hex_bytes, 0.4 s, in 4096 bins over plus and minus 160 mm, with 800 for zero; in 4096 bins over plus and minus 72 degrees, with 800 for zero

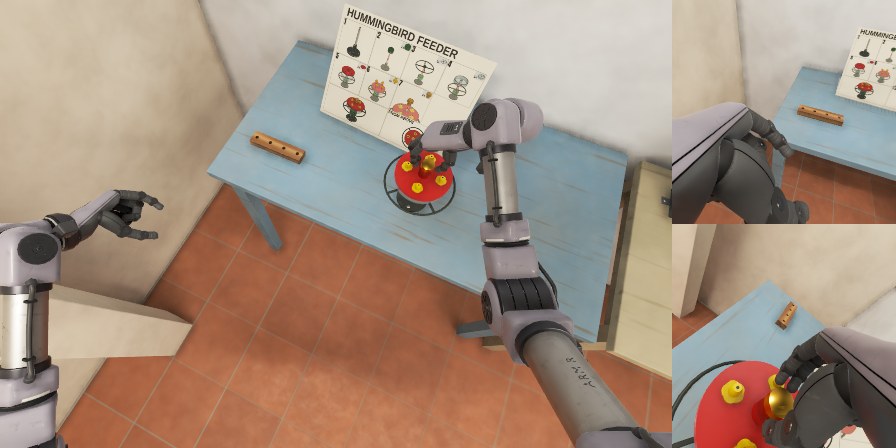R 219 672 413, 0 100 1, -91 0 42, 38, tips 15 20 124, 23 73 125, 5 73 125, -11 40 66, -27 38 59. L -380 628 252, 62 78 0, 15 -11 -98, 31, tips 15 -15 125, 23 -79 126, 5 -43 74, -11 -40 66, -27 -38 59. Base. Camera 855, 0 93 36, 100 0 0

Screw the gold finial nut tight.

8097F87FF8058074E29B8800800800800800800800800800800800800800800800800800800800800800AB1800800800800800800800800800800800800800800800800800800
